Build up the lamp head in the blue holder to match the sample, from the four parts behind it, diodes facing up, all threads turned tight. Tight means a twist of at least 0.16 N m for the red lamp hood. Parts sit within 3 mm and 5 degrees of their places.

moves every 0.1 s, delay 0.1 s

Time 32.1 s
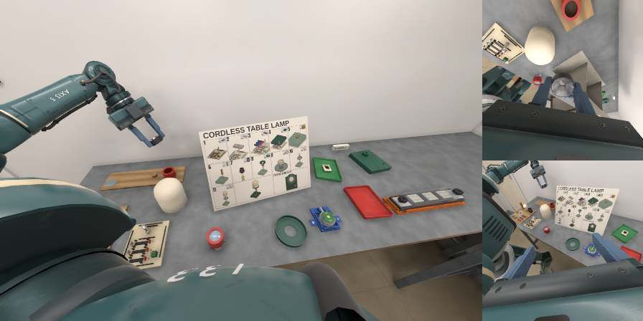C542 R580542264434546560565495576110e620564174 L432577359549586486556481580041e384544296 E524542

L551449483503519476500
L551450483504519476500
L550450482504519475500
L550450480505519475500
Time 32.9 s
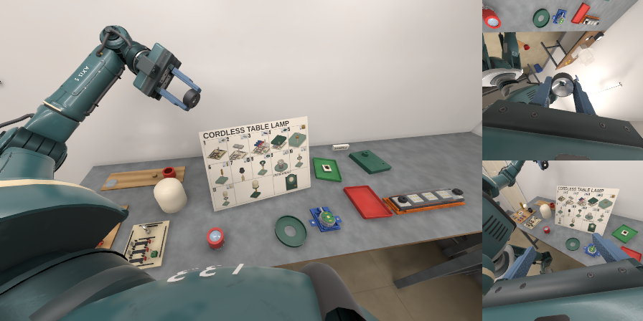C542 R580542264435546560565495576110e620564173 L474536343580541457557428539041e396552310 E524542

L548458473503518465500
L546462473502518464500
L544472472501516466500
L542485472499515471500
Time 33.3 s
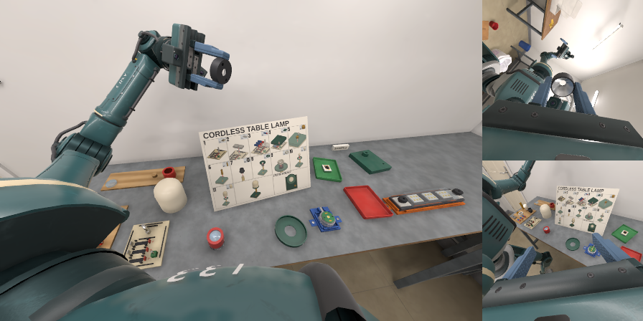C542 R580542264435546560565495576110e620564173 L494519331577503436524406524041e410561319 E524542

L537500475498514480500
L531513479498512490500
L523518484500509497500
L516516488501507500500
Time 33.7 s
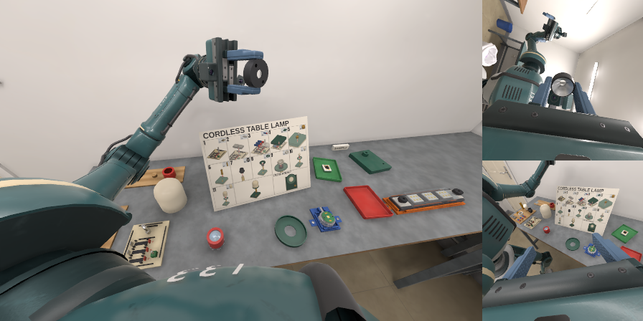C542 R580542264435546560565495576110e620564173 L507519322563485424504403523041e427572323 E524542

L509510493500504501500
L504505497
hold
hold
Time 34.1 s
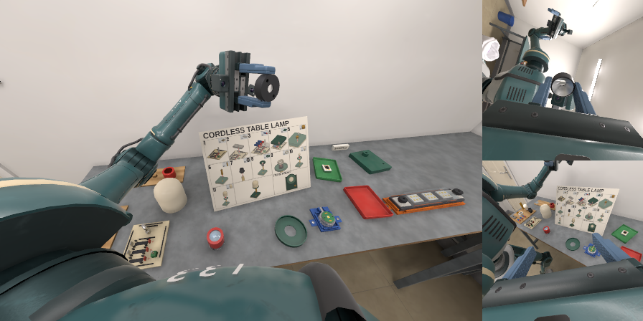C542 R580542264435546560565495576110e620564173 L512524318558485420506403523041e432574323 E524542

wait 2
L514508496506500500500
L529517492512499499500
L544528488520499498500
L551536487527500497500
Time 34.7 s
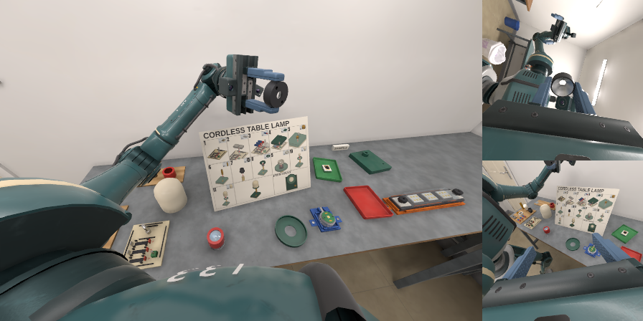C542 R580542264435546560565495576110e620564173 L517527317558491419505401515041e435574324 E524542

L553542488534502497500
L551546491538504497500
L547548494539506497500
L542549497539509497500
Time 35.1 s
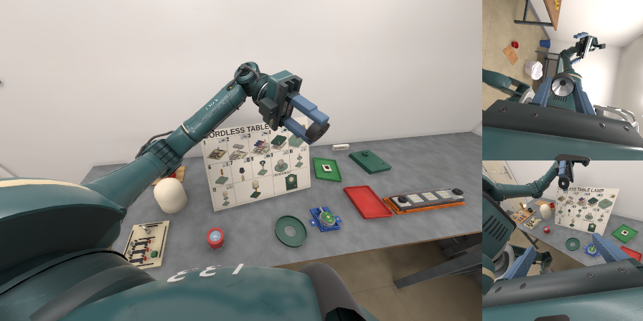C542 R580542264435546560565495576110e620564173 L538544312556525421500405470041e451569328 E524542

L538550499538512498500
L534550502538514500500
L531552504537516501500
L528553507536518502500
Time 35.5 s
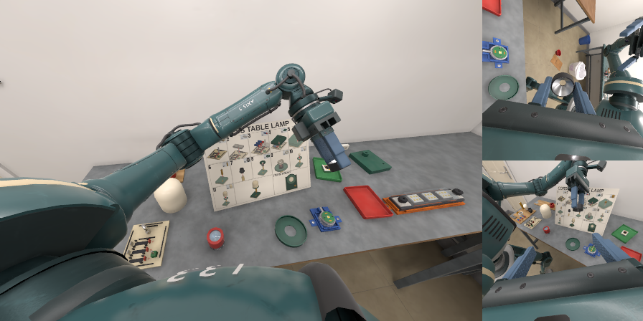C542 R580542264435546560565495576110e620564173 L555565312544563437488434426041e465562329 E524542

L525556509534521504500
L522558511533522506500
L520562513531523508500
L517563515528523510500
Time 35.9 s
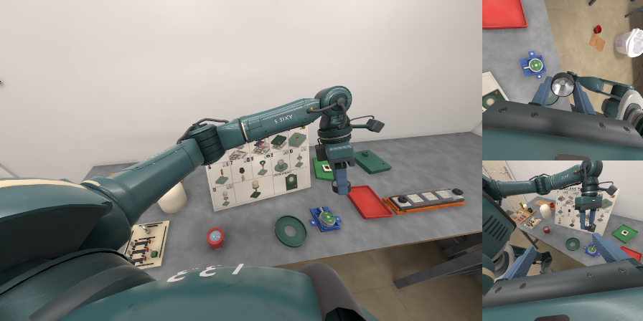C542 R580542264435546560565495576110e620564173 L565588315525590464465474410041e480557326 E524542

L513561516524521510500
L510557515519517509500
L506549512513512507500
L503539509508508504500
